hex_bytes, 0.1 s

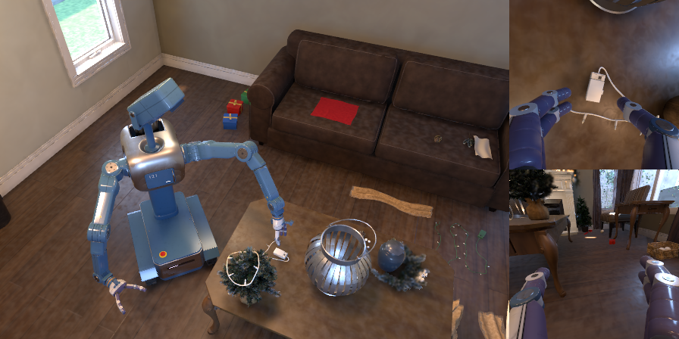R -612 1897 943, 83 16 -54, -55 -3 -84, 126, tips 0 -75 146, 12 74 147, -12 74 147. L 175 1738 1234, 16 96 -25, -35 -18 -92, 66, tips 0 42 146, 12 -41 147, -12 -40 147. Camera 2342, 1 70 72, 100 -2 0

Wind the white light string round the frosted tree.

8008008008008008000008008008008008008008008008007F87F37817BF7C47DC7AD800800800800800800800800800
